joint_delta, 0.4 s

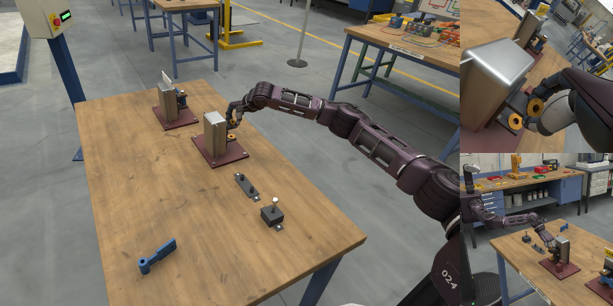R joints 96 83 -85 59 57 -65 52, 431 -697 129, 15 -7 -99, 34 -93 12, 20, tips 13 22 104, 20 54 105, 5 55 105, -8 34 54, -18 33 48. Torso joints 590. Base. Camera 637 127 681, -18 -75 -64, -98 21 3

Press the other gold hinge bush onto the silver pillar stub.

R497499499497501504501499t500500500i500499500m500500500r500500500l500500501 B500500500
